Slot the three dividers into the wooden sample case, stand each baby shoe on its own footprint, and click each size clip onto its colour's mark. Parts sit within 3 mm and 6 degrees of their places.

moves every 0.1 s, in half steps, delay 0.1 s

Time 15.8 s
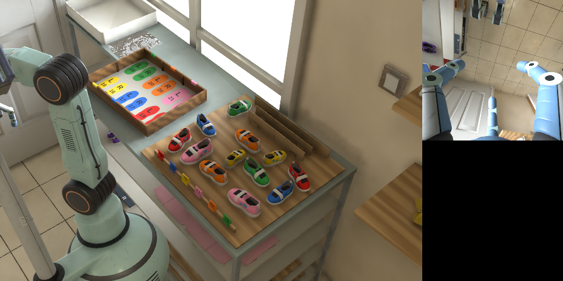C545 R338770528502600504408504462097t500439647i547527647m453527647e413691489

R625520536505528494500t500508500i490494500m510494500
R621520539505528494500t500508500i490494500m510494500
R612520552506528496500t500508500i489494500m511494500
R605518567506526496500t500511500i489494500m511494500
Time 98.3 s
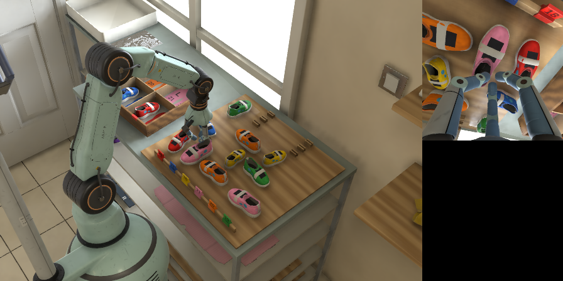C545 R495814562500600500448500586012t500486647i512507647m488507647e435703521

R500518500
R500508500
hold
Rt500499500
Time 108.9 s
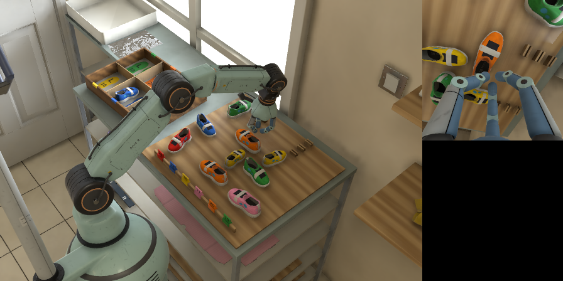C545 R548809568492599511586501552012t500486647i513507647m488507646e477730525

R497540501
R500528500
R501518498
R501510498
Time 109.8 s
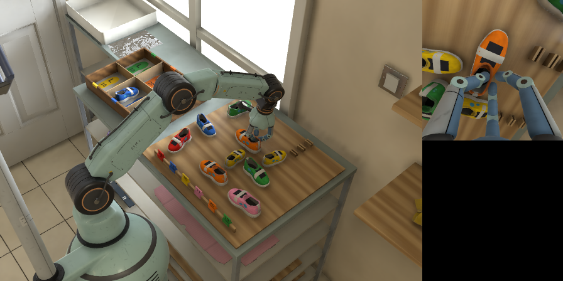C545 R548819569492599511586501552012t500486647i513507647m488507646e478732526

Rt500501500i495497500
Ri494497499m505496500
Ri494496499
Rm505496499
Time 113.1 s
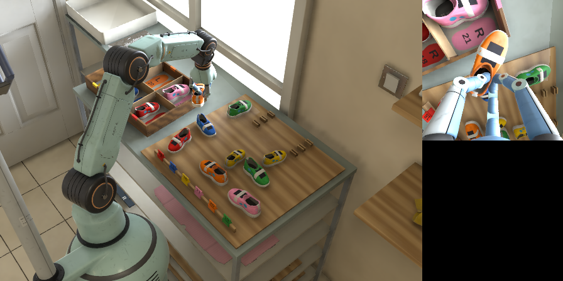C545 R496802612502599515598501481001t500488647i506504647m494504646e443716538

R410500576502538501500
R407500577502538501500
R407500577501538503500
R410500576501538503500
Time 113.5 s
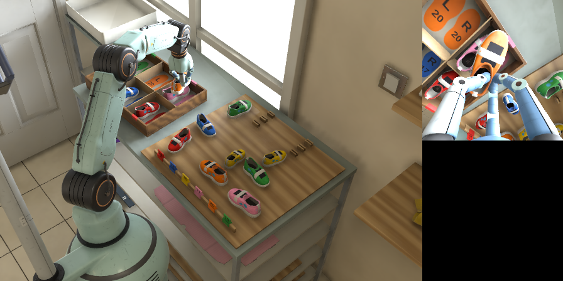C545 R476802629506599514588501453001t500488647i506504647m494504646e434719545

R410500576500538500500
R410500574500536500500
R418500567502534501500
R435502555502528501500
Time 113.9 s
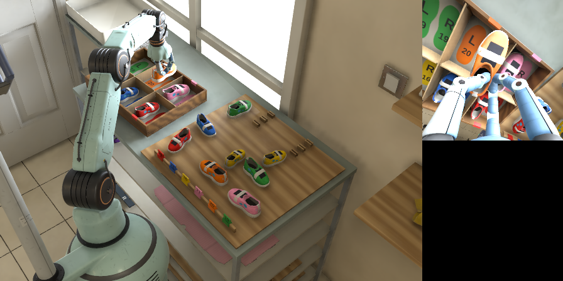C545 R456802646509599512572502431001t500488647i506504647m494504646e427729554

R455508538502518501500
R470512525502512501500
R484510514500508500500
R495506506
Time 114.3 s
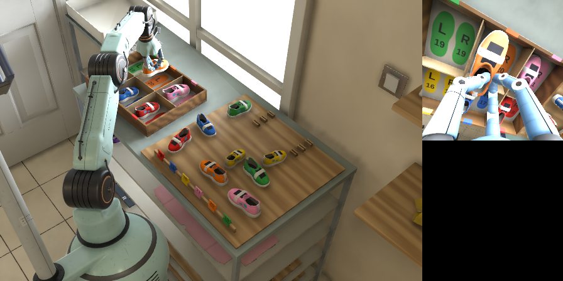C545 R447804654511599511562502422001t500488647i506504647m494504646e423738561

R499504502
hold
hold
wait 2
R496504500502500496500
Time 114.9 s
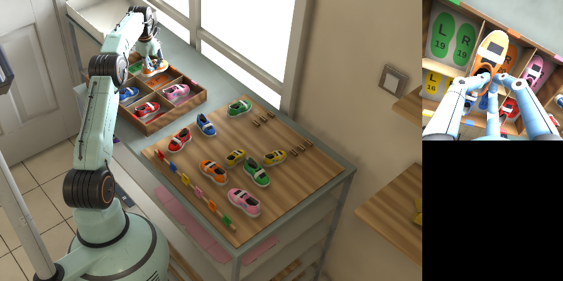C545 R447804654511599511561502421001t500488647i506504647m494504646e423740562

R494512499501500494500
R495532497
R500550500
R500552500
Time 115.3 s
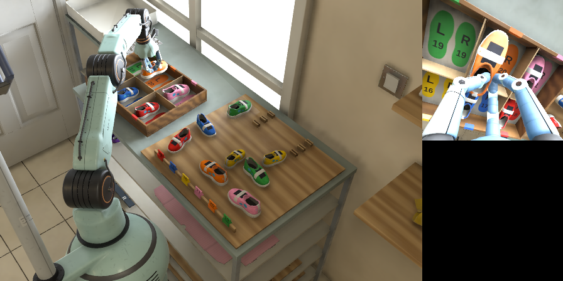C545 R446808654514598512562501421001t500488647i506504647m494504646e422739562

R500546500
R500530500
R500518500
R500508500
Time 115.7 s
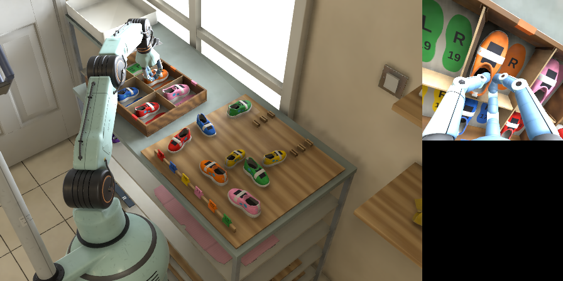C545 R446818654514598511562501421001t500488647i506504647m494504646e422742563

R500504500
hold
hold
hold
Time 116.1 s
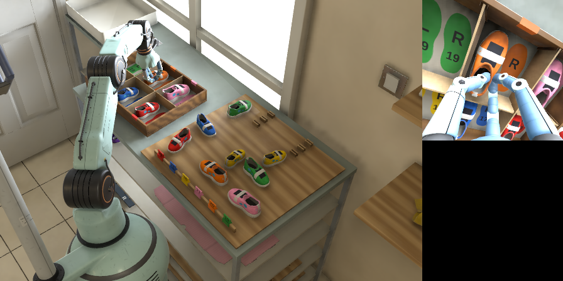C545 R446819654514598511562501421001t500488647i506504647m494504646e422742563

Rt500510495i489493493m510493493
Rt500505497i496497496m504497497
Rt500500499i504501499m497501499
Rt500498499i506503500m494502500
Rt500498500i506503501
Rt500499500i505502501m494502501
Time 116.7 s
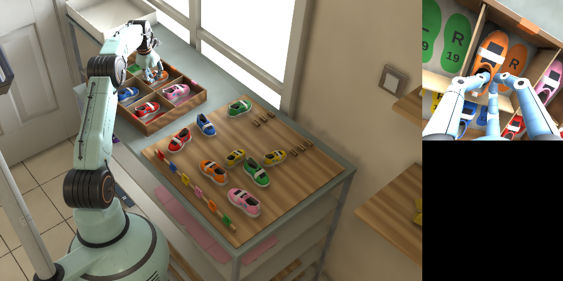C545 R446819654514598511562501421006t500487647i508505646m492506645e422742563

R500494500m497501501
R498484499i501500500m499500501
R500468500
R500450500i499500500
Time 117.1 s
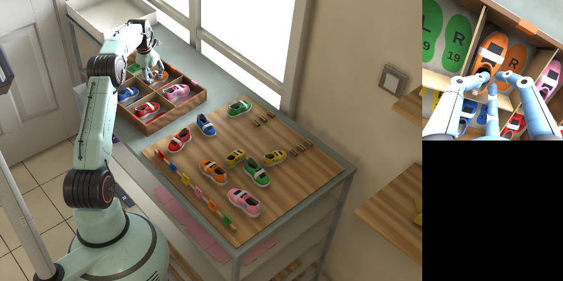C545 R446817654514598512562501421013t500486647i513507647m487507647e422741563

R506448496500502500500
R517460484500504500500
R535476468499510502500
R553490450499516506500
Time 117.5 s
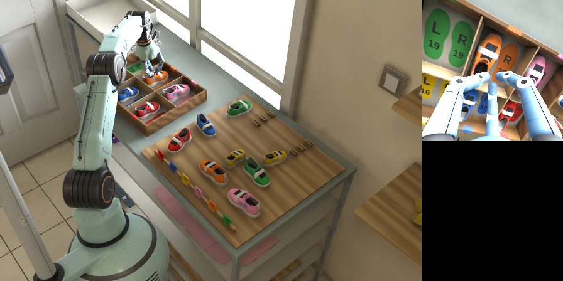C545 R448807653514598512560501420012t500486647i512507647m488507647e422737561

R570498434498520508500
R582500422498524508500
R589500417498526508500
R590500415498526508500
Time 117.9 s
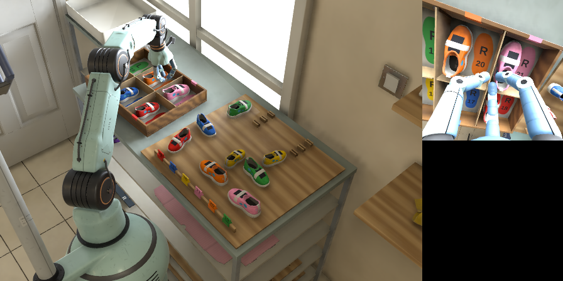C545 R462806639510599509548503412012t500486647i512507647m488507647e428727553

R589500417496526507500
R589498417496526507500
R589498417496526507500
R589500417494526508500
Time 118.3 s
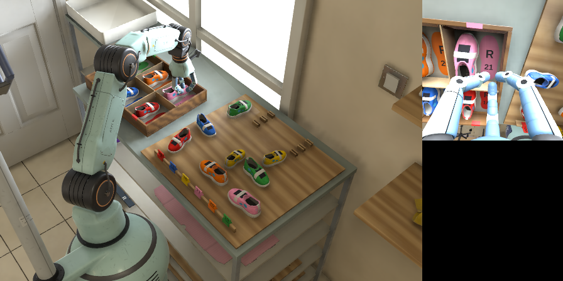C545 R482806620505600507529505404012t500486647i512507647m488507647e435720544

R591500418494526508500
R592502416495526506500
R590500415495526506500
R589500417495526506500
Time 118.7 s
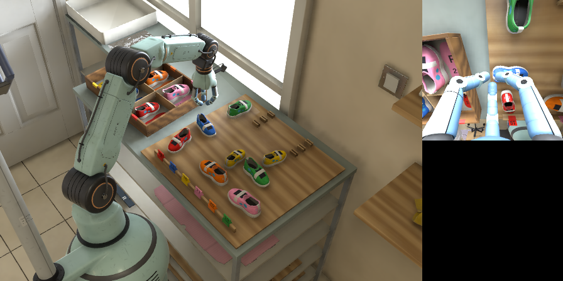C545 R502806601500600503509503400012t500486647i512507647m488507647e445718538

R591500418493526505500
R592500416494526504500
R592500416494526504500
R590500415493526505500
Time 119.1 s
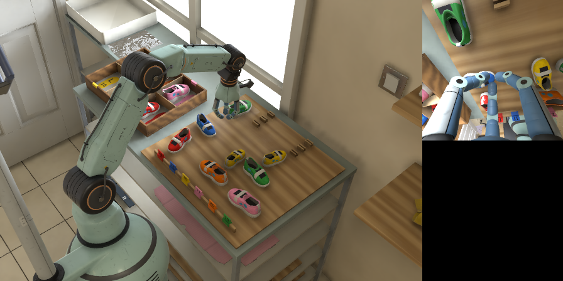C545 R521806582496600500489499401012t500486647i512507647m488507647e457719532

R592500416493526505500
R590502415493526505500
R585502421494524504500
R573500433494520504500
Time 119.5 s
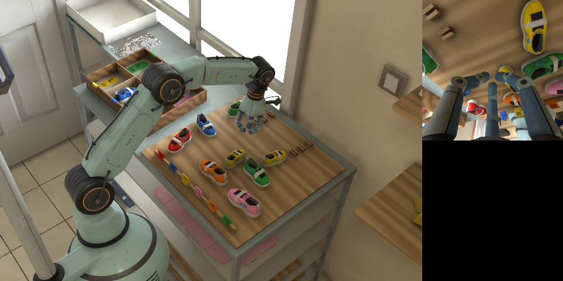C545 R541806563491600497470494405012t500486647i512507647m488507647e471726526

R554500448495516502500
R537502465496510500500
R523500480497506501500
R512500490
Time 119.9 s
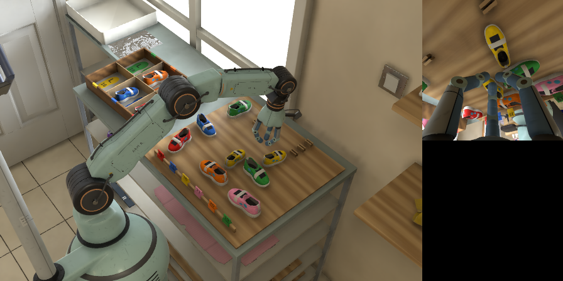C545 R553806551488599494459490409012t500486647i512507647m488507647e481733521

R504500495
hold
hold
hold
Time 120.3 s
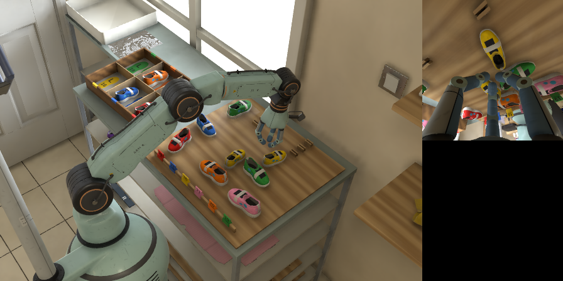C545 R555806550488599494458489410012t500486647i512507647m488507647e483734521

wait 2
R504510502i501500500
R508520502498502499500
R509534500
R506546501
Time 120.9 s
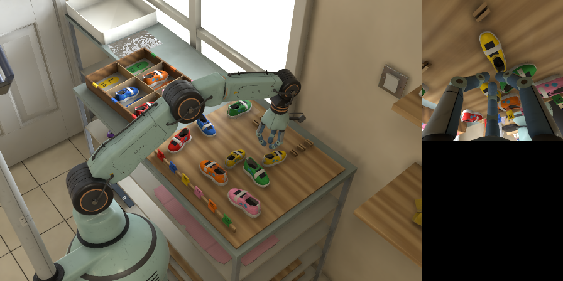C545 R556809550488599493457489410013t500486647i512507647m488507647e484736521

R503546499
R502540501
R500530500
R500518500
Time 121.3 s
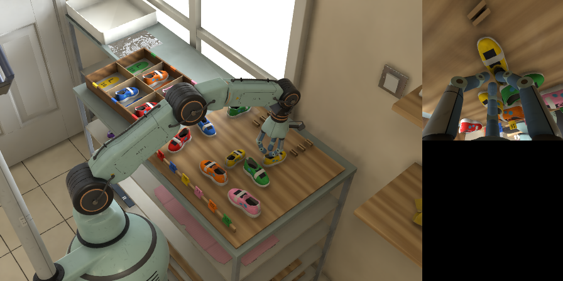C545 R557818550488599493457489411013t500486647i513507647m488507647e485739522

R500508500
hold
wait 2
Rt500505500i495497500m505497500
hold
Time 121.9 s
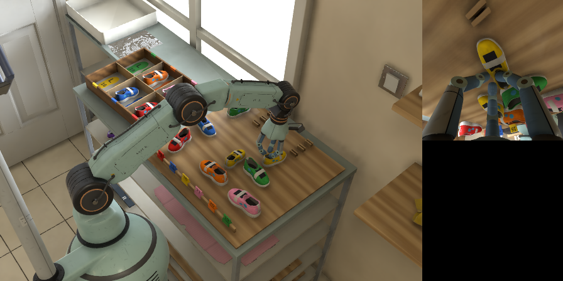C545 R557820550488599493457489410013t500486647i513507647m488507647e486740522

Rt500505500m505497500
Rt500506499i499499499m506497499
Rt500506499
Rt500502499i497498498m503499498
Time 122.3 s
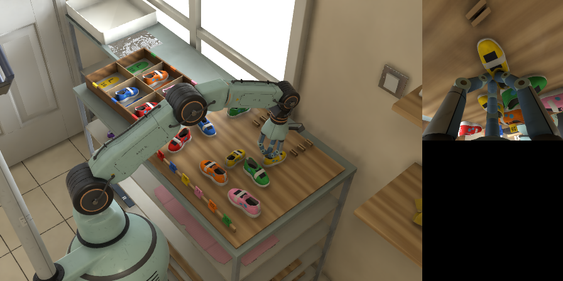C545 R557820550488599493457489410004t500491647i510506648m493504648e486740522

Rt500504497i491495496m507497496
Rt500508495i487492493m511494493
Rt500510494i485491491m513493491
Rm513493492
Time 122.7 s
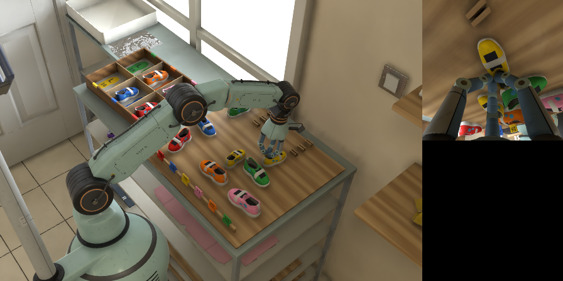C545 R557820550488599493457489410001t500492646i509506647m494503647e486740522

R500494500t500509495
R500482500i486492492
R500464500
R500446500
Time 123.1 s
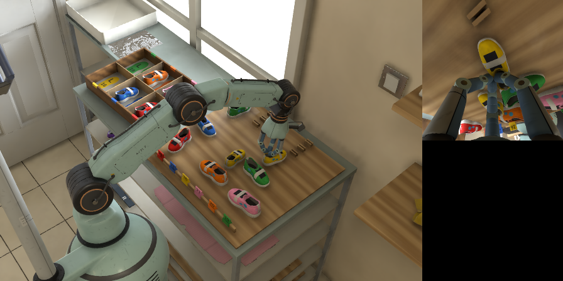C545 R557817550488599493457489410001t500492646i509506647m494502646e485739522

R500444500
R500454500
R500472500
hold
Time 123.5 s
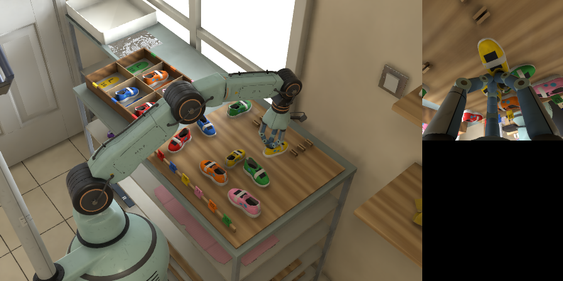C545 R557807550488599494457489410001t500492646i509506647m494502646e484737521

hold
hold
R484488506500498500500
R464478514500496500500
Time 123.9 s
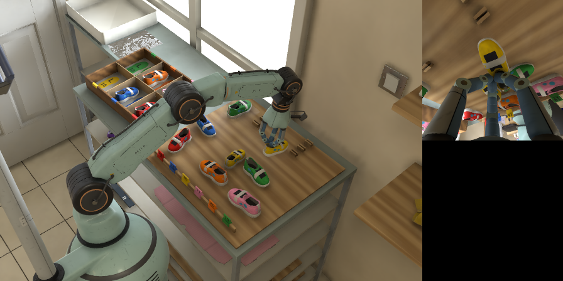C545 R556806550488599493457489410001t500492646i509506647m494502646e484737521

R438482523500496500500
R415494532500494500500
R397498539500492500500
R383498543502492501500
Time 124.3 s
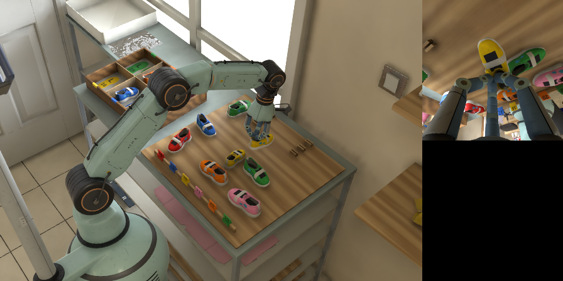C545 R544803555488599493460489409001t500492646i509506647m494502646e474726523

R377498547502490501500
R378498545501490503500
R378498545501492503500
R378500545502492501500
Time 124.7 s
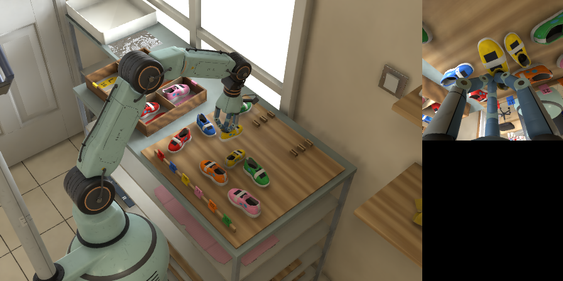C545 R515803566489599493467490406001t500492646i509505647m494502646e455713526

R377500547502490501500
R378498545499490502500
R381498544501492503500
R378500545501492503500
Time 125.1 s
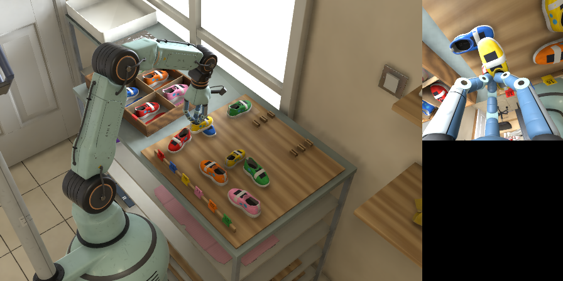C545 R488803577489599493474490404001t500492646i509505647m494502646e438707527

R380500546502492501500
R382498545502492501500
R394498540501492503500
R413500533501492503500
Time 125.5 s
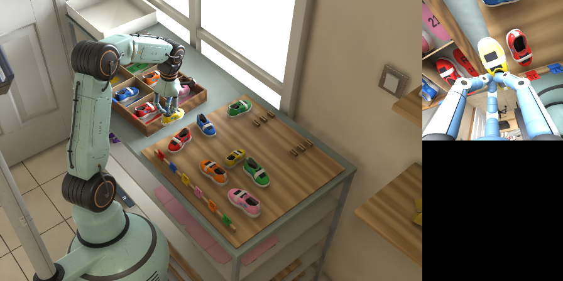C545 R462803587490599493480491402001t500492646i509505647m494502646e425704526

R439500524
R461500517502498501500
R480500510
R489500504
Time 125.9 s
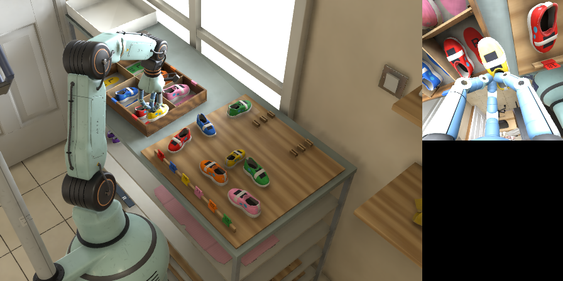C545 R449803591490599494484492402001t500492646i509505647m494502646e419703526

hold
hold
hold
B503500500
B511500500
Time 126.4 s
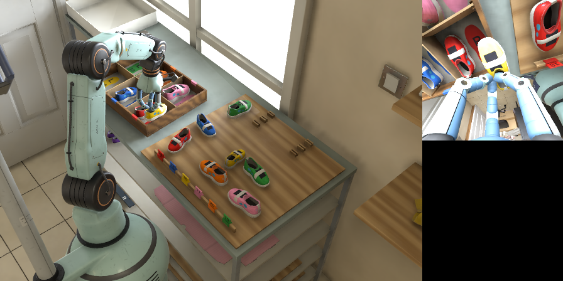C545 R449803592489599494484492402001t500492646i509505647m494502646e419703526

B522500499
B534500499
B545500499
B553500499
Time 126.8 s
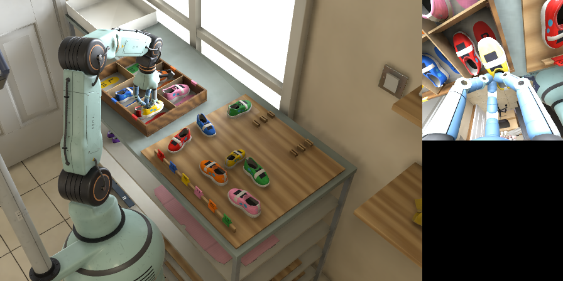C545 R444803598489599494483492402001t500492646i509506647m494502646e413703533

R499500502 B560499499
B563499499
B564500499
B563500498
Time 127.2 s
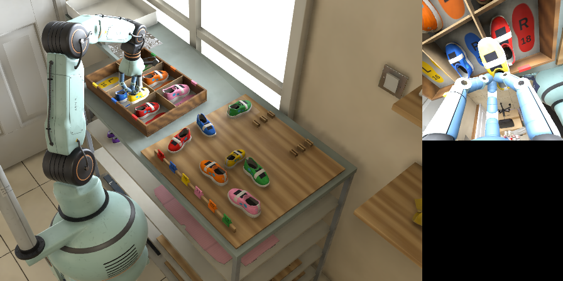C545 R428803618489599494483492402001t500492646i509505647m494502646e398703553

B562500498
B556500499
B550500499
B541500499
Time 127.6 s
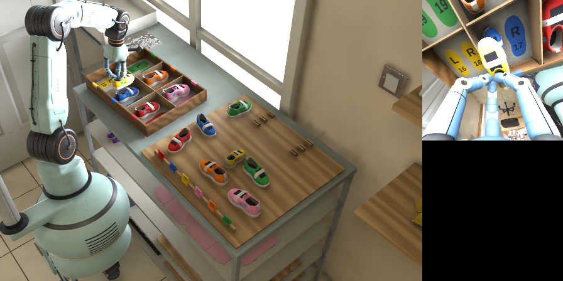C545 R413803637489599494483492402001t500492646i509505647m494502646e381703574

B530500499
B519499500
hold
hold
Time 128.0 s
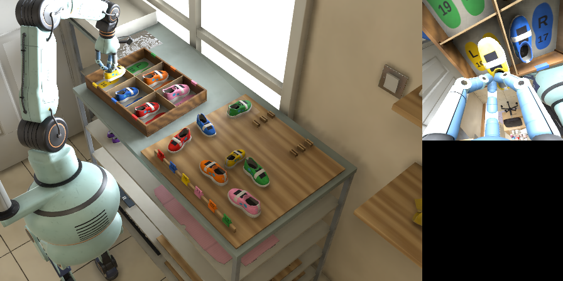C545 R402803650489599494482492402001t500492646i509505647m494502646e372703585

hold
hold
hold
hold
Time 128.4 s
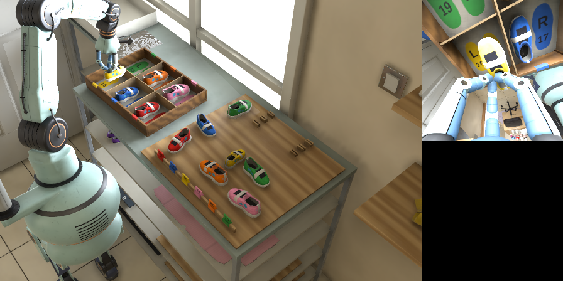C545 R403803650489599494482492402001t500492646i509505647m494502646e372703585

hold
R498506499
R496512498499498502500
R499512497
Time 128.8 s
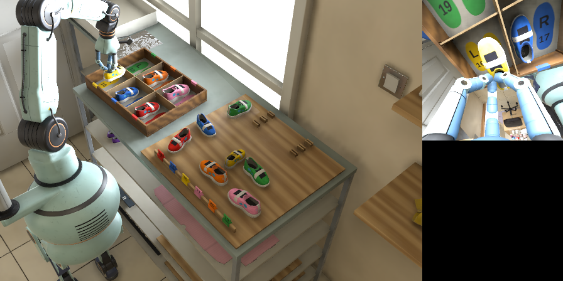C545 R402804650489599494483492402001t500492646i509505647m494502646e372703585

R501508498
hold
hold
hold
R498506499
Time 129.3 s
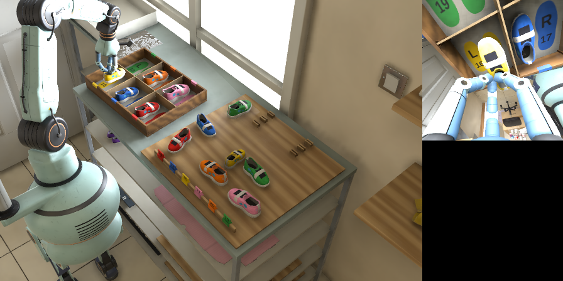C545 R402805650488599493483492402001t500492646i509505647m494502646e372704586

R499516497
R501536498
R501550498
R500552500
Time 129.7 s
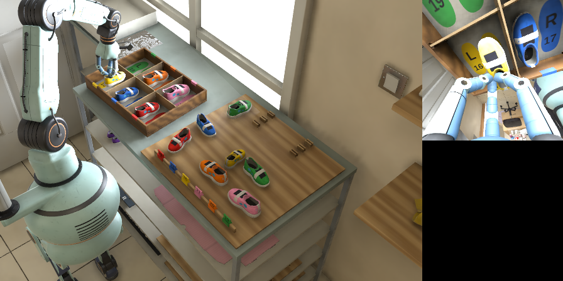C545 R402811649488599493483491402001t500492646i509506647m494502646e373705587

R500546500
R500532500
R500518500
R500508500500500500500
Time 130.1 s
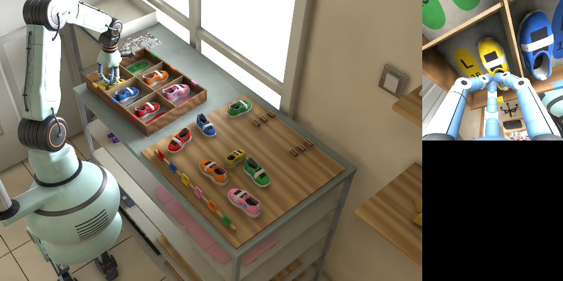C545 R402819649488599493484491402001t500492646i509506647m494502646e375707591

R498504499
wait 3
Rt500508496i488493493m511495493
Rt500502498i494496496m504499496
Rt500496500i501500499m497503499
Rt500494501i503501500m494504501
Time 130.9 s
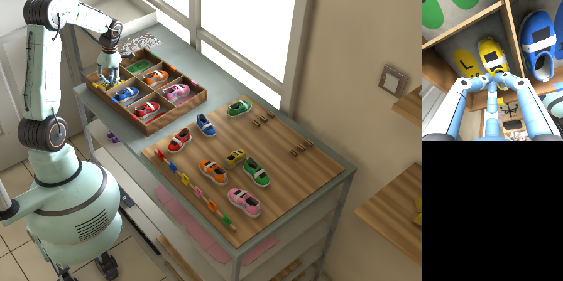C545 R402820649488599493484491402001t500492646i509506647m494502646e375708592

Rt500494501i503502500m494505501
Rm495505501
R501494498t500499500m498502500
R501484498
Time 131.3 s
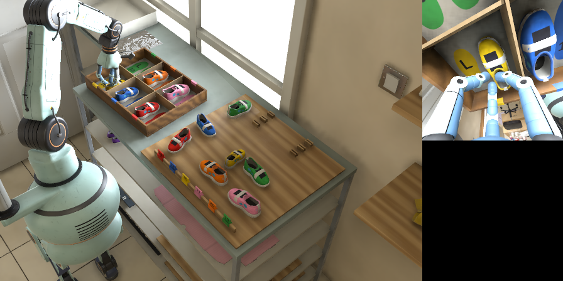C545 R402820649488599493484491402012t500485647i512507647m488507646e375708592

R500468500
R502450501
R507440495500498500500i500499500
R516442481500494500500
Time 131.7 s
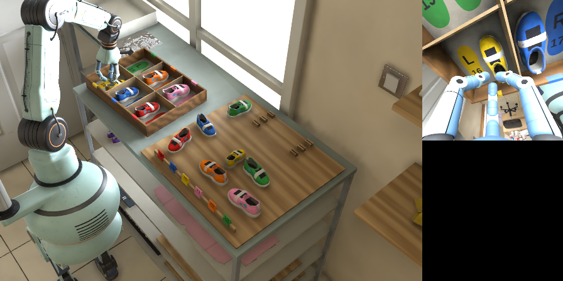C545 R402813649488599493483491402013t500486647i512508647m487508646e374706589

R531456464500490500500
R547480445502484501500
R563496426502478501500
R574500412503476499500
